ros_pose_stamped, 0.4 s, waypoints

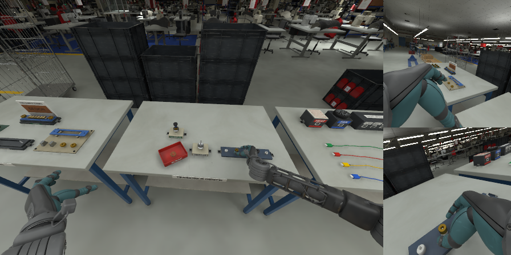R 573 -441 48, 70 21 -68, 29 -96 1, 29, tips 15 16 124, 15 77 126, 6 43 74, -10 40 66. L 509 258 290, 71 -19 -68, -51 -81 -30, 96, tips 15 12 123, 21 -106 124, 4 -106 125, -13 -107 122. Base. Head -19 45. Camera 237 -27 689, 67 -23 -71, -32 -95 0
right_pose: {position: {x: 0.5730, y: -0.4410, z: 0.0478}, orientation: {x: -0.905, y: -0.137, z: -0.398, w: 0.057}}
right_gripper: {position: 0.0285}
right_thumb: {thumb_x: 0.0150, thumb_y: 0.0164, thumb_z: 0.1245}
right_index: {index_x: 0.0153, index_y: 0.0767, index_z: 0.1258}
right_middle: {middle_x: 0.0065, middle_y: 0.0432, middle_z: 0.0741}
right_ring: {ring_x: -0.0099, ring_y: 0.0403, ring_z: 0.0657}
left_pose: {position: {x: 0.5085, y: 0.2578, z: 0.2904}, orientation: {x: -0.863, y: 0.309, z: -0.399, w: 0.032}}
left_gripper: {position: 0.0960}
left_thumb: {thumb_x: 0.0151, thumb_y: 0.0120, thumb_z: 0.1231}
left_index: {index_x: 0.0211, index_y: -0.1056, index_z: 0.1242}
left_middle: {middle_x: 0.0040, middle_y: -0.1062, middle_z: 0.1253}
left_ring: {ring_x: -0.0126, ring_y: -0.1069, ring_z: 0.1215}
base: {forward: 0.0000, left: 0.0000, turn_left: 0.000}
head: {pan: -0.330, tilt: 0.785}

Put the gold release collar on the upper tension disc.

right_pose: {position: {x: 0.5832, y: -0.4369, z: 0.0381}, orientation: {x: -0.906, y: -0.136, z: -0.397, w: 0.057}}
right_thumb: {thumb_x: 0.0151, thumb_y: 0.0159, thumb_z: 0.1245}
right_index: {index_x: 0.0153, index_y: 0.0766, index_z: 0.1258}
right_middle: {middle_x: 0.0065, middle_y: 0.0432, middle_z: 0.0742}
right_ring: {ring_x: -0.0099, ring_y: 0.0407, ring_z: 0.0662}
left_pose: {position: {x: 0.5087, y: 0.2581, z: 0.2906}, orientation: {x: -0.863, y: 0.309, z: -0.399, w: 0.032}}
base: {forward: 0.0001, left: -0.0001, turn_left: 0.000}
head: {pan: -0.328, tilt: 0.786}
